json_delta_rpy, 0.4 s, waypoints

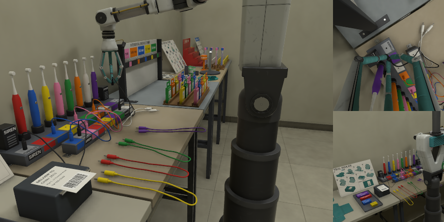R 665 -482 139, 0 0 -100, -49 87 0, 10, tips 0 -12 198, 10 6 198, -9 5 198. Base. Camera 45 644 391, 28 -91 -31, -96 -29 -1

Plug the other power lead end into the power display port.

{"arm": {"position": {"x": -3.4, "y": -0.4, "z": -47.7}, "grip": 0.00, "thumb": {"thumb_x": 0.0, "thumb_y": 3.8, "thumb_z": -0.8}, "index": {"index_x": -5.9, "index_y": -3.8, "index_z": -1.6}, "middle": {"middle_x": 5.7, "middle_y": -2.9, "middle_z": -1.7}}, "base": {"forward": 0.0, "left": -0.1, "turn_left": 0.0}}
